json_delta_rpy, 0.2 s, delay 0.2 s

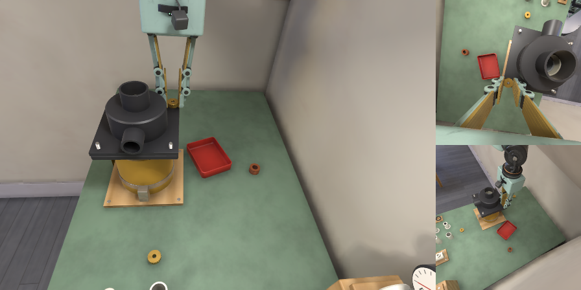R 779 -556 226, -2 3 -100, -8 100 3, 26. Camera 250 -584 581, 70 -14 -70, -10 -99 9

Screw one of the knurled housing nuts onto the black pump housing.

{"arm": {"rotation": {"roll": -0.2, "pitch": -0.1, "yaw": -0.3}, "grip": 0.00}}
